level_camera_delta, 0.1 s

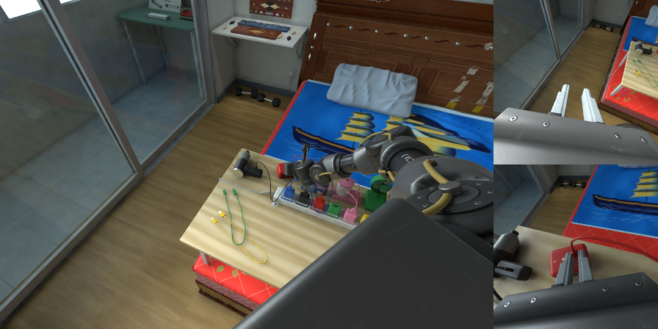R 199 768 690, -6 65 75, 100 0 8, 11. L -568 454 163, -2 62 79, 97 19 -13, 25. Base. Head -35 48. Camera 1601, 0 74 67, 100 0 0

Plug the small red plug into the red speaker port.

R499507499498499500492 L500500501500500500500 B500500500
